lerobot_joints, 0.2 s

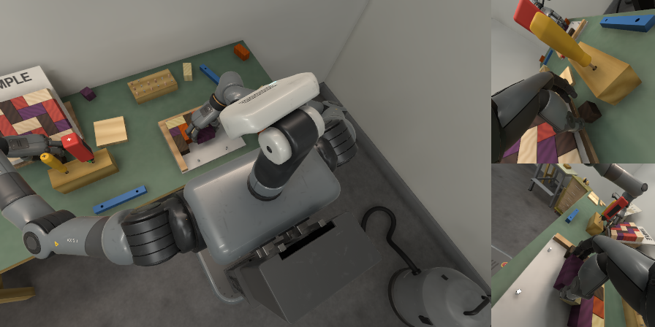R joints 25 48 -41 131 70 -70 -24, 403 -25 82, 0 4 -100, 1 100 4, 67, tips 16 5 124, 27 88 125, 6 89 124, -13 42 57. L joints 29 54 0 63 90 -98 -105, 562 474 72, 24 -6 -97, 7 100 -4, 45, tips 17 -16 124, 26 -78 125, 6 -78 125, -13 -40 66. Torso joints 664. Base. Camera -43 147 905, 30 -28 -91, -49 -87 10
{"right_j1.pos": 24.9, "right_j2.pos": 47.5, "right_j3.pos": -41.4, "right_j4.pos": 130.8, "right_j5.pos": 70.2, "right_j6.pos": -69.8, "right_j7.pos": -23.8, "right_grip.pos": 70, "right_thumb_x.pos": 15.9, "right_thumb_y.pos": 4.5, "right_thumb_z.pos": 123.7, "right_index_x.pos": 27.4, "right_index_y.pos": 88.3, "right_index_z.pos": 124.7, "right_middle_x.pos": 5.6, "right_middle_y.pos": 88.8, "right_middle_z.pos": 124.5, "right_ring_x.pos": -13.5, "right_ring_y.pos": 42.3, "right_ring_z.pos": 56.9, "left_j1.pos": 28.9, "left_j2.pos": 53.5, "left_j3.pos": -0.3, "left_j4.pos": 62.8, "left_j5.pos": 90.2, "left_j6.pos": -98.1, "left_j7.pos": -104.8, "left_grip.pos": 47, "left_thumb_x.pos": 16.7, "left_thumb_y.pos": -16.0, "left_thumb_z.pos": 123.7, "left_index_x.pos": 26.3, "left_index_y.pos": -77.5, "left_index_z.pos": 124.6, "left_middle_x.pos": 5.6, "left_middle_y.pos": -77.7, "left_middle_z.pos": 124.7, "left_ring_x.pos": -13.1, "left_ring_y.pos": -40.3, "left_ring_z.pos": 66.3, "t1.pos": 663.8, "forward.pos": 0.0, "left.pos": 0.0, "turn_left.pos": 0.0}

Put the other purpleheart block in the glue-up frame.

{"right_j1.pos": 23.6, "right_j2.pos": 46.7, "right_j3.pos": -43.9, "right_j4.pos": 128.6, "right_j5.pos": 67.3, "right_j6.pos": -67.9, "right_j7.pos": -24.9, "right_grip.pos": 55, "right_thumb_x.pos": 16.9, "right_thumb_y.pos": 15.5, "right_thumb_z.pos": 123.7, "right_index_x.pos": 27.3, "right_index_y.pos": 83.3, "right_index_z.pos": 124.7, "right_middle_x.pos": 5.6, "right_middle_y.pos": 83.8, "right_middle_z.pos": 124.4, "right_ring_x.pos": -13.3, "right_ring_y.pos": 41.5, "right_ring_z.pos": 57.4, "left_j1.pos": 28.9, "left_j2.pos": 53.5, "left_j3.pos": -0.2, "left_j4.pos": 62.8, "left_j5.pos": 90.2, "left_j6.pos": -98.1, "left_j7.pos": -104.8, "left_grip.pos": 48, "left_thumb_x.pos": 16.8, "left_thumb_y.pos": -15.3, "left_thumb_z.pos": 123.7, "left_index_x.pos": 26.3, "left_index_y.pos": -78.2, "left_index_z.pos": 124.6, "left_middle_x.pos": 5.6, "left_middle_y.pos": -78.4, "left_middle_z.pos": 124.7, "left_ring_x.pos": -13.1, "left_ring_y.pos": -40.3, "left_ring_z.pos": 66.2, "t1.pos": 663.9, "forward.pos": 0.0, "left.pos": 0.0, "turn_left.pos": 0.0}
